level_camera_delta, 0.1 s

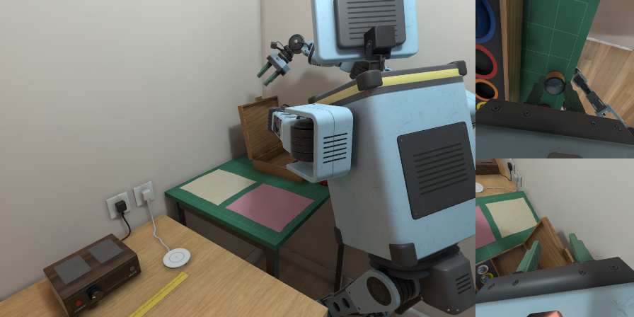R 111 131 1306, -74 67 5, -40 -51 76, 56. L 432 499 1136, 0 100 1, 75 0 -66, 36. Base. Camera 1411, -2 37 93, 100 6 0

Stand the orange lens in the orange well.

R500500500 L492468502500500500491
